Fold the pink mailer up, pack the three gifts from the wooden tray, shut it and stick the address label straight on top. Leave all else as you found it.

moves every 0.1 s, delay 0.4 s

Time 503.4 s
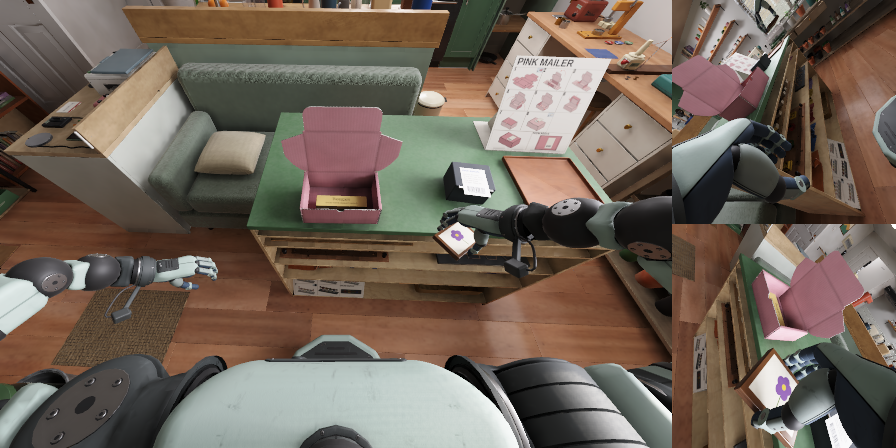C557 R571610313500600500442500581065t512502605i517580607m504579605r489579603e630569247 L419643300520598498414516451036t513485604i517436605m503436605r489436602e377568231 E500557

L524485517498498501500
L521483517498498502500e502496522
L518483515499497503500e502493521
L515483514499497504500e503490520
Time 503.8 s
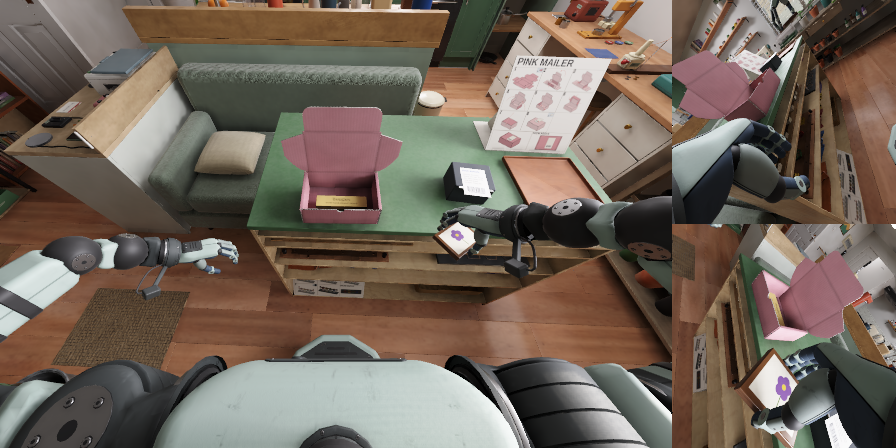C557 R571610313500600500442500581065t512502605i517580607m504579605r489579603e630569246 L432639309524597496417518447036t513485604i517436605m503436605r489436602e376573240 E500557

Re500500500 L512483512500497504500e504485518
L509482511500496505500e504482515
L506482511501495506500e504482513
L504483510501495506500e505483512
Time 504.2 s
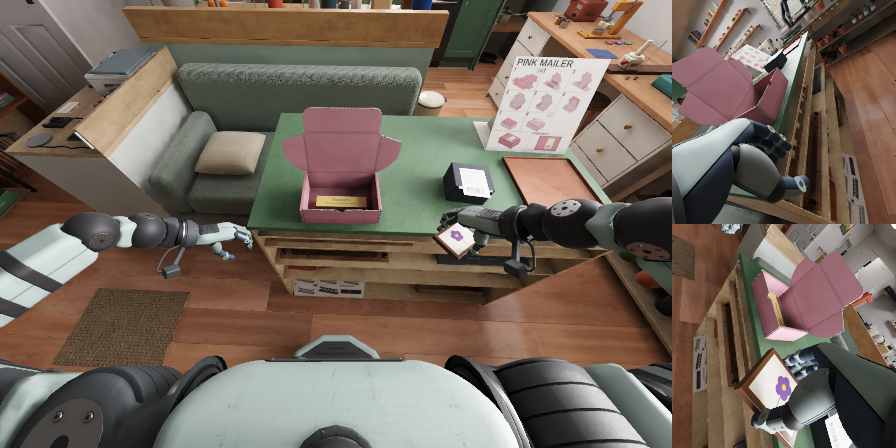C557 R571611313500600500442500581065t512502605i517580607m504579605r489579603e630569246 L441633317521597493419514444036t513485604i517436605m503436605r489436602e377573249 E500557

L502484508501495505500e506481510
L500485508501495505500e505482508
L499486507502495505500e504483505
L498487506502495505500e504485504
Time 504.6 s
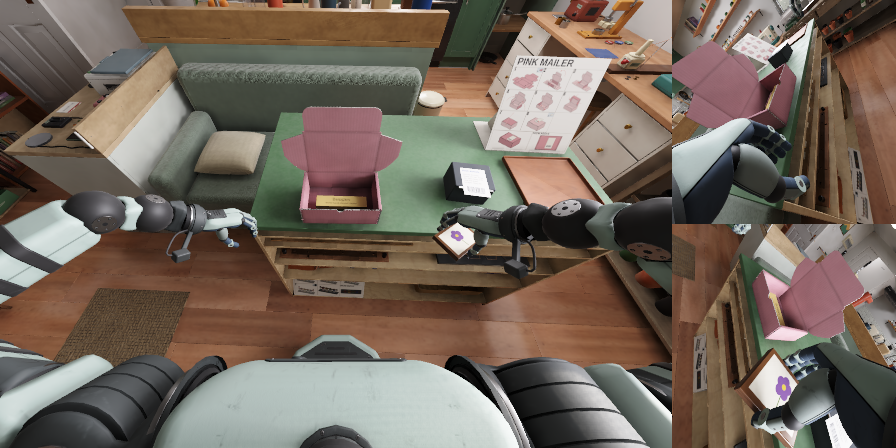C557 R571610313500600500442500581065t512502605i517580607m504579605r489579603e630569246 L445626322514599494421508439036t513485604i517436605m503436605r489436602e379566256 E500557

L497488505502495504500e504487503
L497490504502496504500e503488502
L497491503501497503500e503490502
L498492502501497502500e503491501
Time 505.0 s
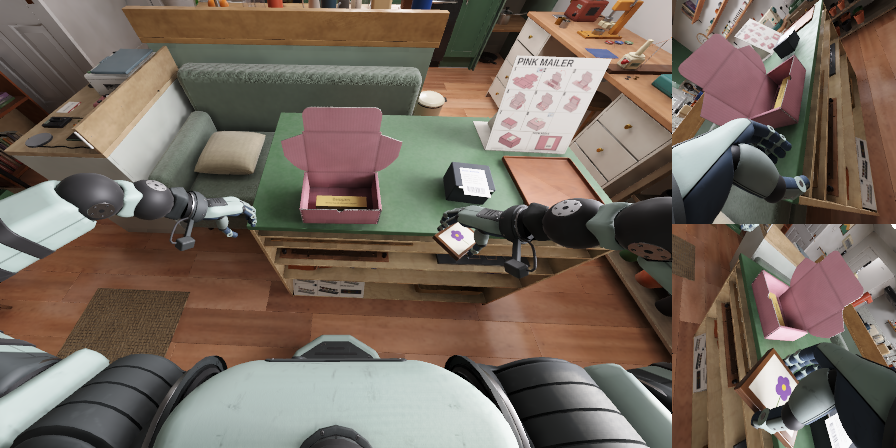C557 R571610313500600500442500581065t512502605i517580607m504579605r489579603e630569246 L445620326507600496426503433036t513485604i517436605m503436605r489436602e380559259 E500557

L498494501501497502500e502493500
L498495500e501495500
Le501496500
hold
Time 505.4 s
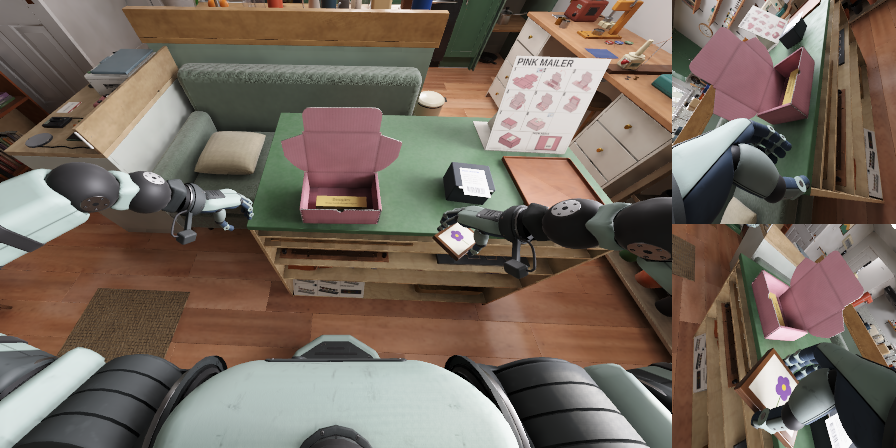C557 R571610313500600500442500581065t512502605i517580607m504579605r489579603e630569246 L443616328502600499430500429036t513485604i517436605m503436605r489436602e382554260 E500557

hold
hold
hold
hold
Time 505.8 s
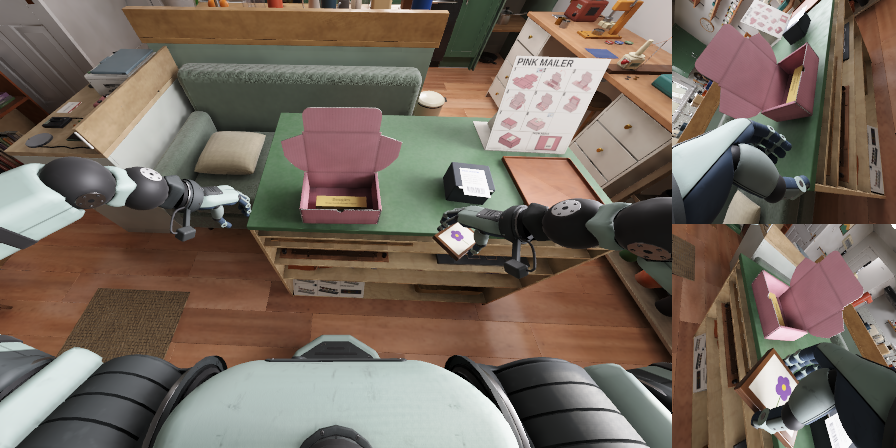C557 R571610313500600500442500581065t512502605i517580607m504579605r489579603e630569246 L442614329500600500432500427036t513485604i517436605m503436605r489436602e382552259 E500557

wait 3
B502500499
B512502496
L501500499 B526504491
B536506487
B537506487
L499501503 B529505490
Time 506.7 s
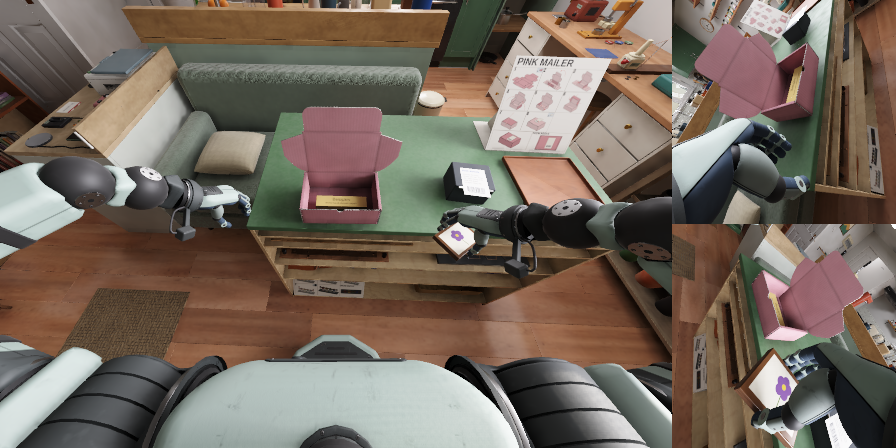C557 R571610313500600500442500581065t512502605i517580607m504579605r489579603e630569247 L442614329500600500432500427036t513485604i517436605m503436605r489436602e382551260 E500557

B515503495
hold
hold
hold
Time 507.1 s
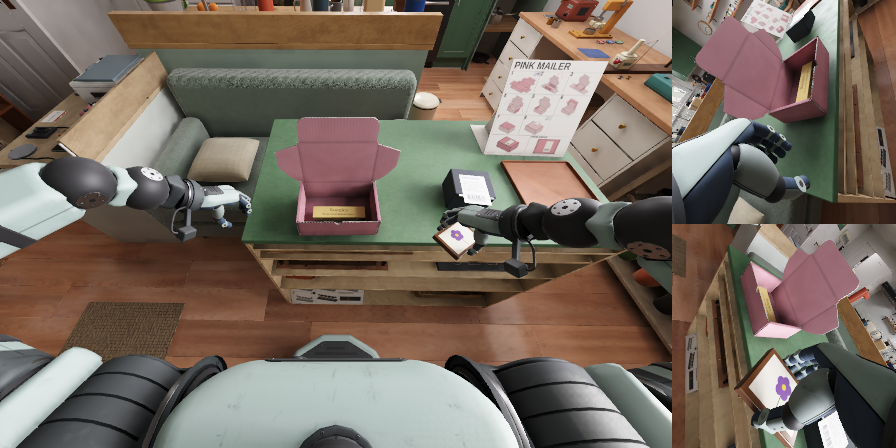C557 R571610313500600500442500581065t512502605i517580607m504579605r489579603e630568246 L443614328500600499432500427036t513485604i517436605m503436605r489436602e382551259 E500557

hold
hold
hold
hold
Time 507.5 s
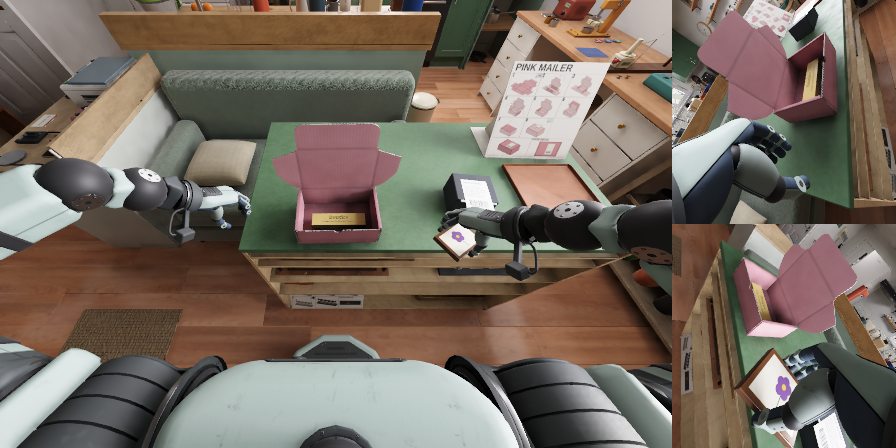C557 R571610312500600501442499581065t512502605i517580607m504579605r489579603e630570246 L443613328500600500432500427036t513485604i517436605m503436605r489436602e382552259 E500557

hold
hold
hold
R487503516500507500500
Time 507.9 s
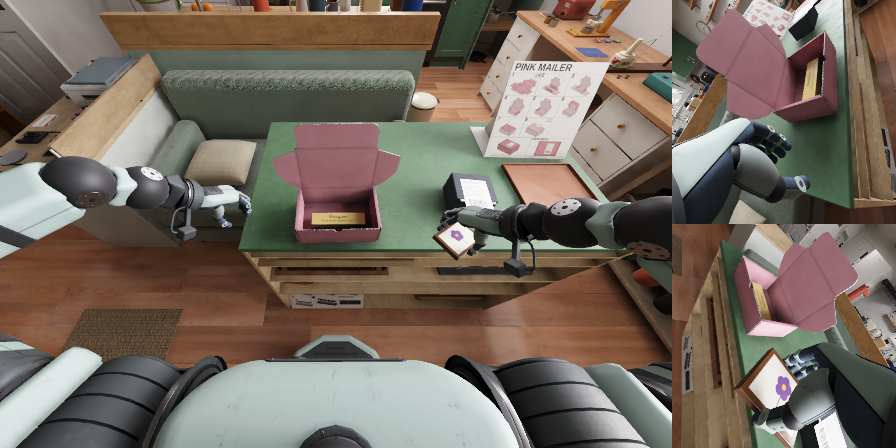C557 R571610312500600500442500581065t512502605i517580607m504579605r489579603e630568246 L443614328500600499432499427036t513485604i517436605m503436605r489436602e382551259 E500557

R473507530500513500500
R465509536500516499500e475439553
R463508536500516500500
R460508533500515501500
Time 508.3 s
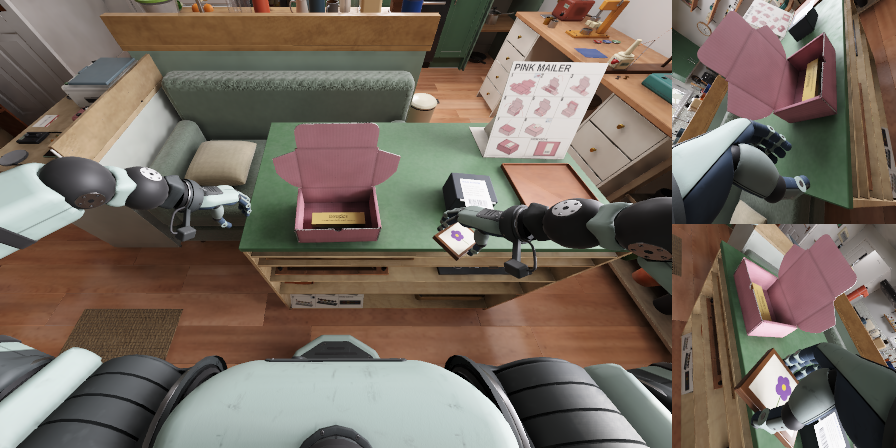C557 R571610313500600500442500581065t512502605i517580607m504579605r489579603e630569247 L443614329500600500432500427036t513485604i517436605m503436605r489436602e382551260 E500557

R459507529501514501500
R456507524501513500500
R453507519501511500500
R451507515501509500500
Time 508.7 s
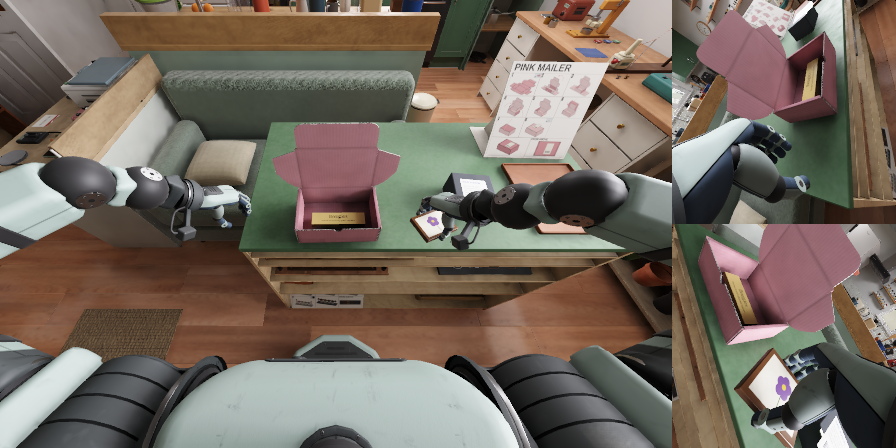C557 R558613326501600500459501591065t512502605i517580607m504579605r489579603e621546265 L443614328500600500432500427036t513485604i517436605m503436605r489436602e382551259 E500557

R451506513501508500500e440494535
R451505512501508500500
R451506512501508501500
R451506512501508501500
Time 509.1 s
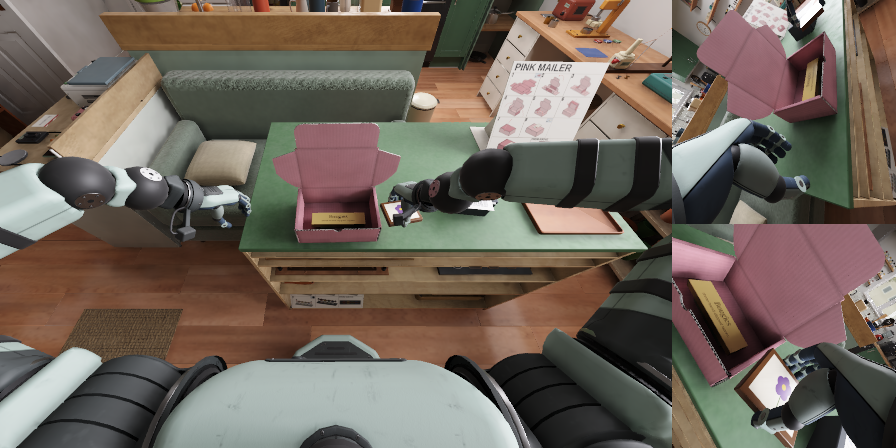C557 R540617337500600499476501597065t512502605i517580607m504579605r489579603e599534286 L443614328500600500432500427036t513485604i517436605m503436605r489436602e382551259 E500557

R454508511500507500500
R465517507500505500500
R480526504501504500500
R493531502
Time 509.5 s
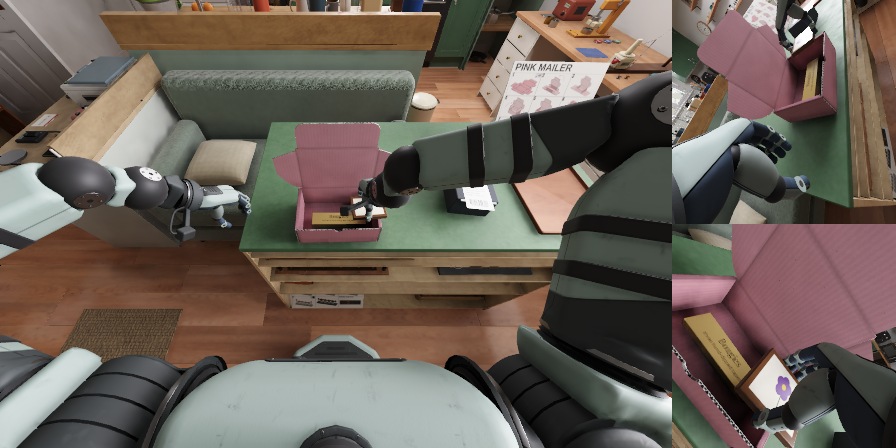C557 R519620342500600500488500599065t512502605i517580607m504579605r489579603e574532298 L443614328500600500432500427036t513485604i517436605m503436605r489436602e383551259 E500557

R499528500e493522511
R501522499
R501515499
R501507499
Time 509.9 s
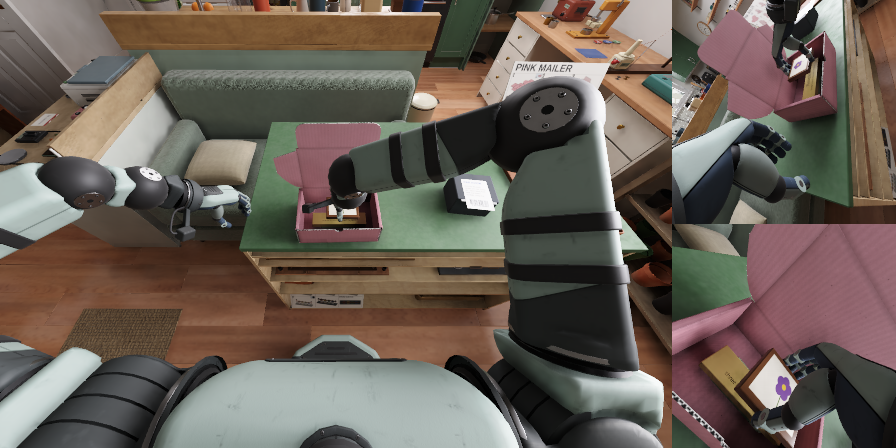C557 R504627346500600500496500600065t512502605i517580607m504579605r489579603e555537304 L443614328500600500432500427036t513485604i517436605m503436605r489436602e383551259 E500557

hold
hold
hold
Rt500512500i500496501m500496500r500498500 L500495506497493490500t500504500i500496500m500496500r500496500
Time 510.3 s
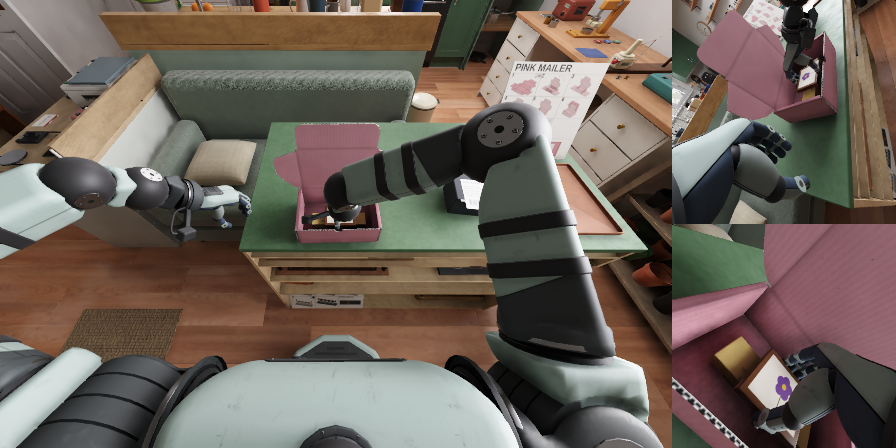C557 R503637346500600500497500600065t512502605i517580607m503579605r489579602e552544307 L443614328500600500432500427036t513485604i517436605m503436605r489436602e383551259 E500557

Rt500501500i500499500m500500501r500500501 L499490512495487480500t500506500i500494500m500494500r500494500
R501503499t500499500i500501500m500501500r500501500 L498488515494484475500t500505500
R501501499r500501500 L499488515493484474500
R502492499t500499500i500501500m500501500r500501500 L500489514493484474500
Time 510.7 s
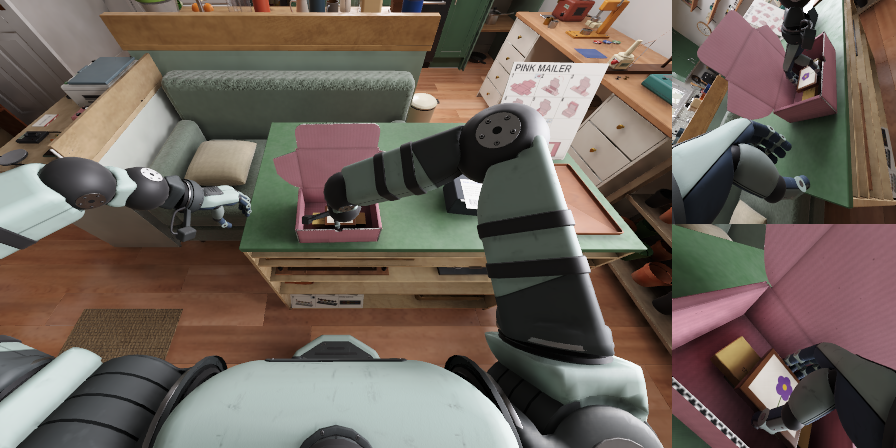C557 R503637347500600501497499600065t512502605i517580607m503579605r489579602e552544307 L443614328500600500432500427036t513485604i517436605m503436605r489436602e383551259 E500557

R504483498r500502500 L500489513494484475500
R510483499500498500500t500496500i500502499m500505500r500505500 L500489513494483475500
R516489500499497500500t500490499i500504499m500508500r500507500 L499489513494483475500
R521495502499497500500i500505499r500507500 L500490514494484475500
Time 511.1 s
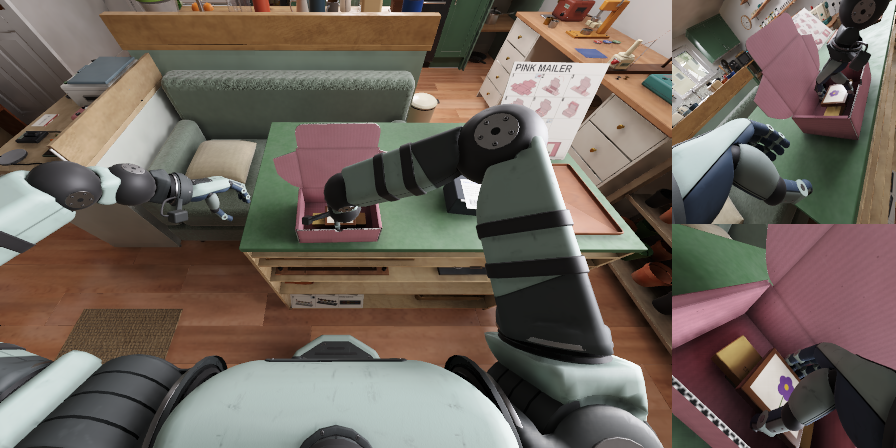C557 R503638346500600500497500600070t512500604i517583606m503581606r489580603e552544307 L443610334533594495450512414047t513490604i517431605m503431605r489430602e380558256 E500557

R523497502499497500500i500506498 L500490514493484475500
R523497502499497500500r500502499 L501490513493483475500
R521499501499497500500t501500500 L501490512494483475500
R513509500 L501491512494484475500
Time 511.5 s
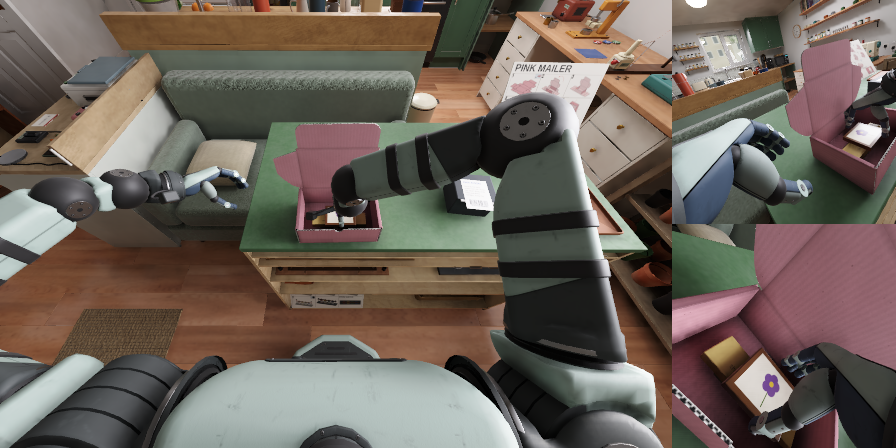C557 R507632347500600500495500600076t512495604i517582606m503585606r489585603e557540306 L444605340565576498478517404047t513491604i517431605m503431605r489430602e379564253 E500557

R506520500i500503499 L502491512493484475500
R501525500 L505490512488484478500
R500524500 L508490511483485482500
R501520499 L512489509477488488500
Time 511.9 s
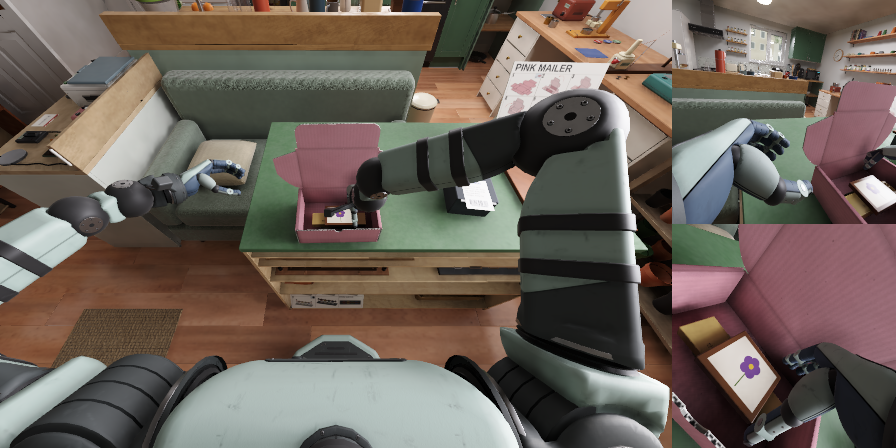C557 R515631348500600499490502600081t512489603i517586605m503589606r489589602e566539304 L444600347587548511506510401047t513491604i517431605m503430605r489430602e378568251 E500557

R502517498 L515489507473491493500
R501516498i500501500e500515505 L516488506471492495500
R502518498 L515489507470492495500
R502516498t500505502i501497501m500501500 L515490508470493495500
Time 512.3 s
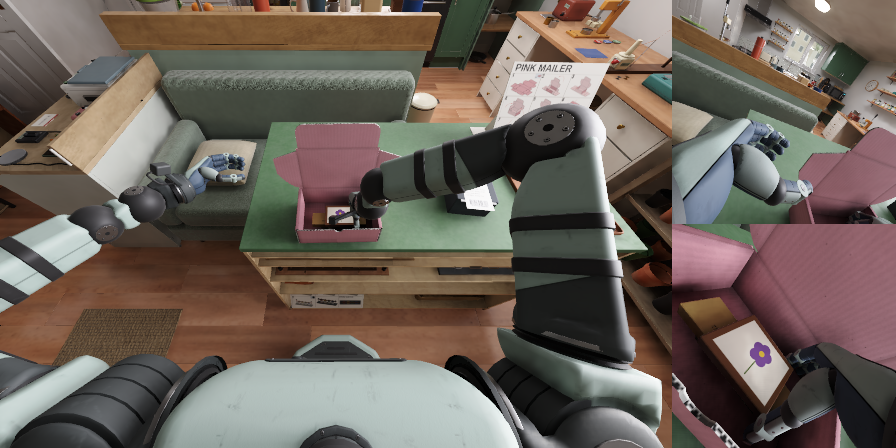C557 R517641348501600498490502599081t513490603i517588605m503589606r489590602e566545307 L446596352594522526529488405047t513491604i517431605m503430605r489430602e379567253 E500557

L515491510470493495500
Rt500507502i501495502 L515491511470493495500
Rt500508503 L515491510470493495500
Rt500509503i500495502 L515491509470493495500e528479528
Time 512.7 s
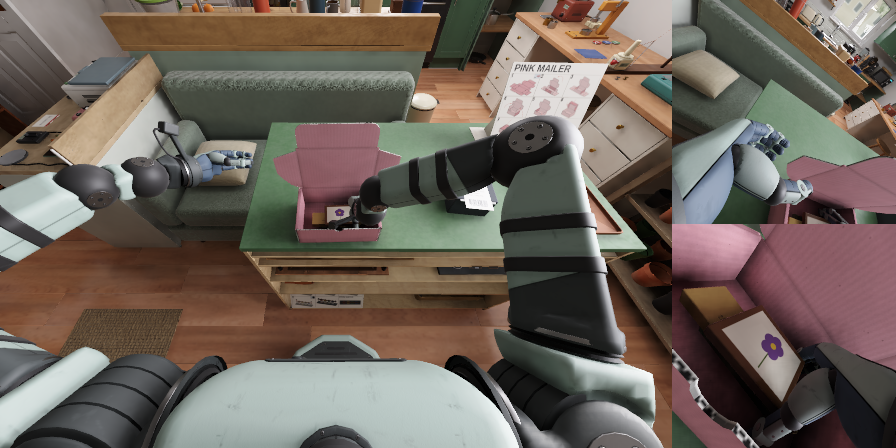C557 R516645349500600501490499600081t513485602i517592603m503589605r489590602e566549310 L452591356593524528537449422047t513491604i517431605m503430605r489430602e382556263 E500557

Rt500509503i500494503 L515491509470493495500
Ri500493503 L516490510470493494500
Rt500512504i500491503m501502502 L516491510470493495500
L515492509470493495500
